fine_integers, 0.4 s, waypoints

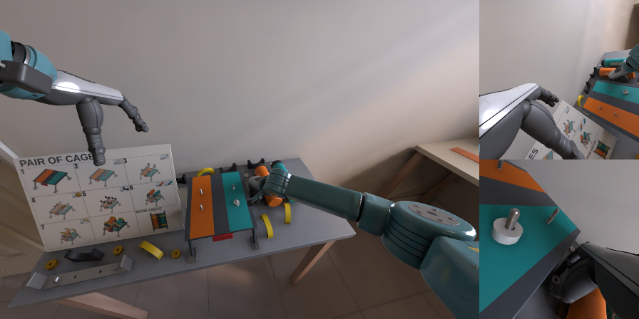R 565 30 794, 0 0 -100, 87 50 0, 5, tips 16 33 123, 16 63 124, 6 43 68. L 389 300 1151, 0 0 -100, -100 0 0, 96, tips 15 12 123, 21 -106 124, 4 -106 125. Base. Head 11 40. Camera 166 16 1333, 75 14 -65, 19 -98 0
56502,3048,79384,15687,27205,-7,498,1573,3295,12303,1617,6254,12397,628,4332,6824,38884,29953,115137,22187,-22193,46,9600,1518,1200,12309,2117,-10567,12423,410,-10621,12529,0,0,0,1894,7056

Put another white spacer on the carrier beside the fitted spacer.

56605,3067,81390,15568,27272,-3,0,1670,4085,12109,1704,5475,12208,631,4336,6349,38886,29952,115139,22187,-22193,47,9600,1518,1200,12309,2118,-10567,12423,410,-10621,12529,0,0,0,1899,7059
